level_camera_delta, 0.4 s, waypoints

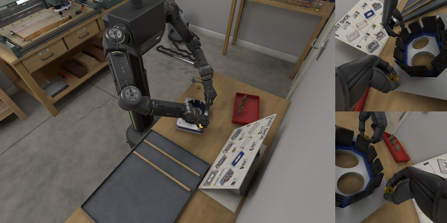R 145 967 673, -1 100 -1, 97 1 25, 16, tips 12 24 104, 19 51 106, 6 54 105, -9 36 47, -18 35 43. L 204 968 851, 1 100 1, -32 0 95, 16, tips 14 -23 104, 20 -51 106, 4 -52 105, -9 -35 47, -18 -35 42. Base. Camera 1873, -4 78 63, 100 5 0

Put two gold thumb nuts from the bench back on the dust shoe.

R501499501500562499485t502517494i498491497m499491496r500500500l500500500 L502499500500564501485t499484495i499507498m500508497r500500500l501501501 B500500500
